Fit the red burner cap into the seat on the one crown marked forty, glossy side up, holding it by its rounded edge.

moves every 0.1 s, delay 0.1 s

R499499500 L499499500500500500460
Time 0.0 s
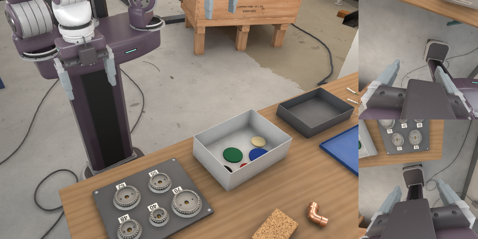C541 R448596391500600500416500445094e411500434 L537590493500600500416500445094e480495504

L500501493499500500460
L502505483499500499469
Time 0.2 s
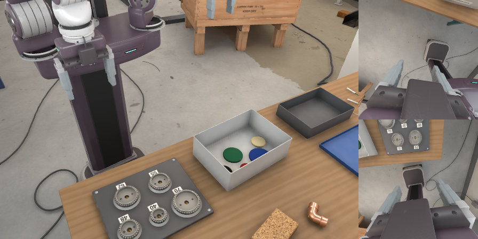C541 R448596391500600500416500445094e411500434 L537590492500600500416500445061e480495504

L503509470498500498500
L504512459497500498500
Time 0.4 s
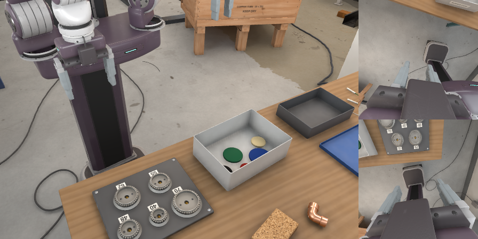C541 R448596391500600500416500445094e411500434 L538592488500600499416500445045e482496503

L506514451496500497500
L506515448495500497500
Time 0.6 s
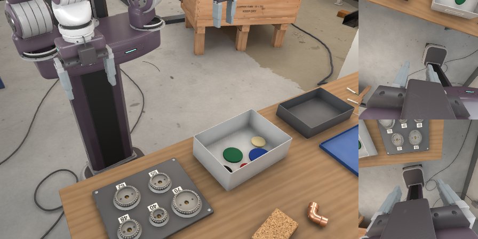C541 R448596391500600500416500445094e411500434 L539595478502600497416500445045e485496501

L506516447494500497500
R499500501 L506516447494500497500
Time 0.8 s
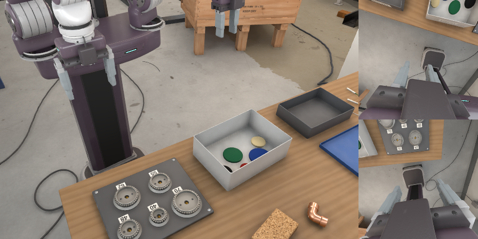C541 R448596391500600500416500445094e411500434 L541598467504600495416500445045e489497497

L505517447495500497500
L505517448495500497500
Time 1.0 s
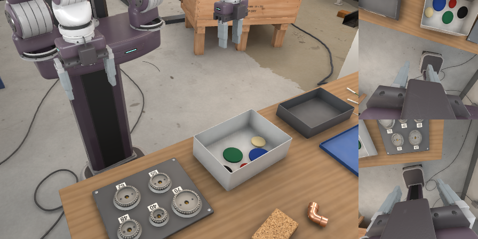C541 R448596391500600500416500445094e411500434 L542602455506599492416500445045e494499492

L506517448494501497500
L506517448494501497500
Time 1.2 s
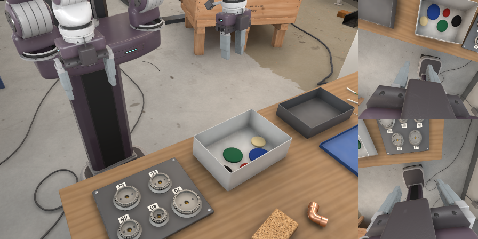C541 R448596391500600500416500445094e411500434 L543606444508599489416501445045e498502485

L505518448495500497500
L505519448495500497500
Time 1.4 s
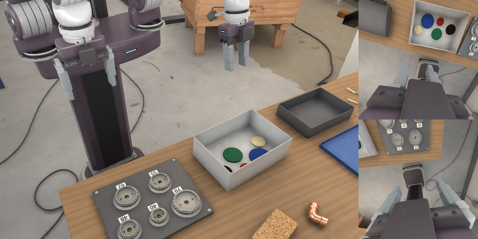C541 R448596391500600500416500445094e411500434 L544610433510599486416500446045e501505479

L506520448494500497500
L506520449494500497500
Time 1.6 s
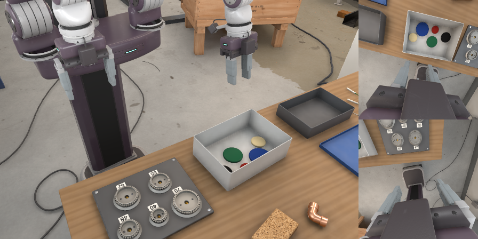C541 R448596391500600500416500445094e411500434 L546615422511598483416500445045e504510472

L506522450495500497500
L506523450495500497500
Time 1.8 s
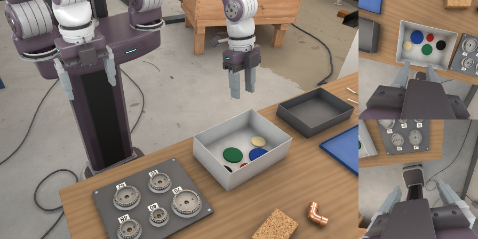C541 R448596391500600500416500445094e411500434 L547619411513597480416500445045e506515465

L505525452495500497500
L505527455495500497500
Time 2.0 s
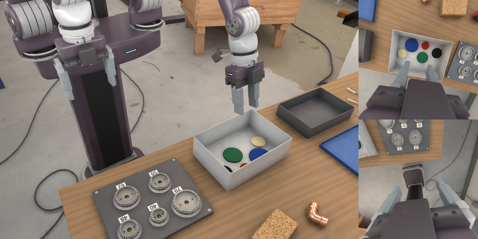C541 R448596391500600500416500445094e411500434 L548625400515596478416500445045e508522458

L504528462495501497500
L503526471495501497500
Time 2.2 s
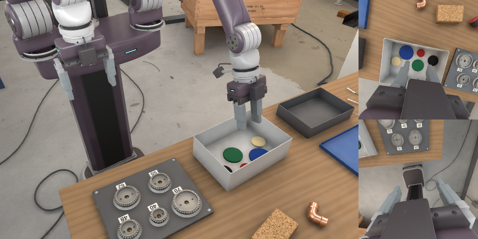C541 R448596391500600500416500445094e411500434 L549631391516595475416500445045e509529451

L502522482
L501518491
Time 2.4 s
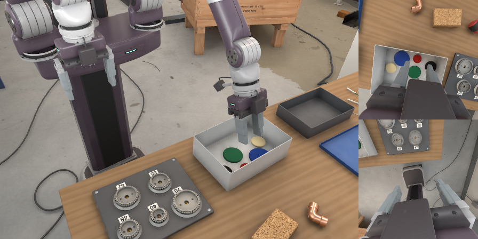C541 R448596391500600500416500445094e411500434 L550637385518594472416500446045e510535447

L500511497
L500504500
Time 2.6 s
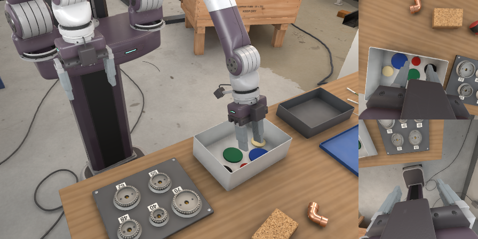C541 R448596391500600500416500445094e411500434 L550640384518594472416500446045e511539445

hold
hold
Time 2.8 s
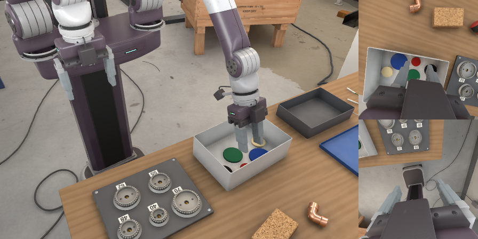C541 R448596391500600500416500445094e411500434 L550641384518594472416500446045e511540444

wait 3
L499498501
hold
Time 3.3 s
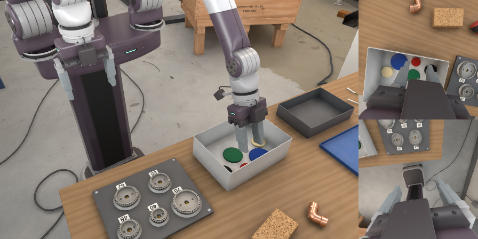C541 R448596391500600500416500445094e411500434 L550641384518594471416500446045e511540444

hold
L499501501
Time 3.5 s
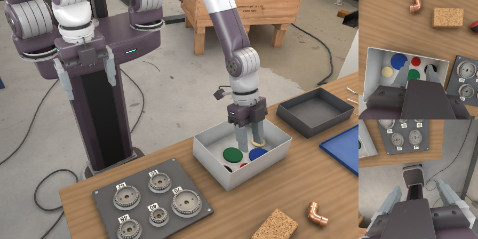C541 R448596391500600500416500445094e411500434 L550641384518594471416500446045e511540444

L501511500500499499500
L504522499
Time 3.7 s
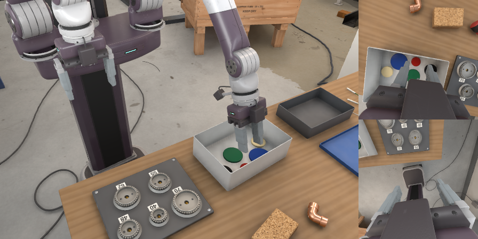C541 R448596391500600500416500445094e411500434 L550641384519594471416500446045e511540444

L503532499
L502535499499500500500
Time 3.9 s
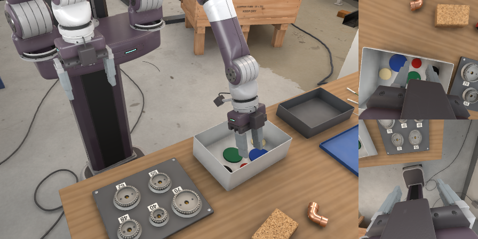C541 R448596391500600500416500445094e411500434 L551647383519594472416501445045e512544443

L501532499
L500527500
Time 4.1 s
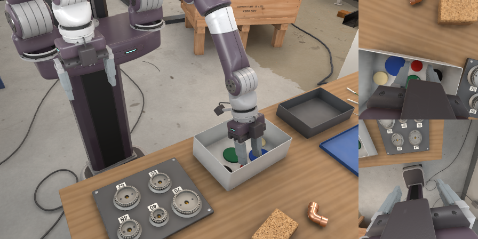C541 R448596391500600500416500445094e411500434 L551655383519594472416500445045e513550441

L500519500
L500512500
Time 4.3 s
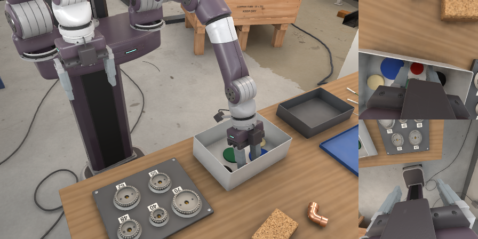C541 R448596391500600500416500445094e411500434 L552661383519594472416500445045e514555440

L500507500
L499504501
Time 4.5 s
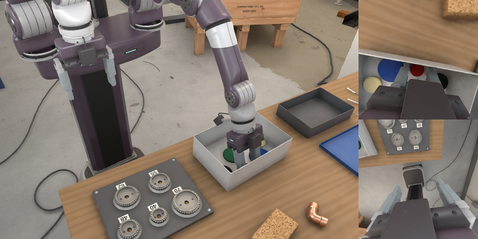C541 R448596391500600500416500445094e411500434 L552663383519594471416500445045e515558439

hold
hold
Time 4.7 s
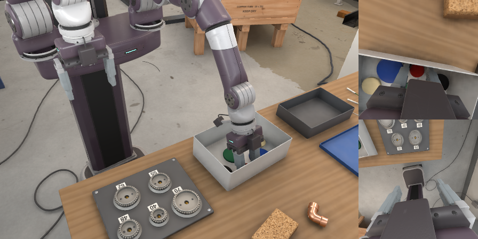C541 R448596391500600500416500445094e411500434 L552664383519594471416500445045e515559439

hold
L500500501500500500487
